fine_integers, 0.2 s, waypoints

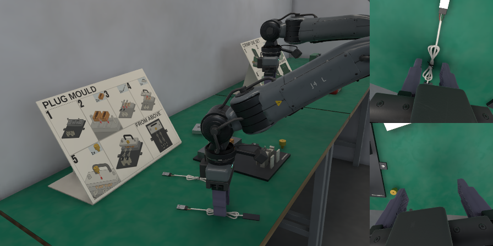R 280 -261 162, 0 0 -100, 28 -96 0, 92. L 174 276 27, 0 0 -100, 33 -94 0, 35. Base. Camera -152 824 489, 57 -74 -36, -81 -59 -6
28007,-26086,16190,-31077,-4362,-31,9188,17381,27581,2700,30929,5258,-35,3487,0,0,0

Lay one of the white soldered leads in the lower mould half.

28027,-26052,16182,-31074,-4367,-29,9188,17343,27628,1267,30936,5258,-7,2687,6,10,1
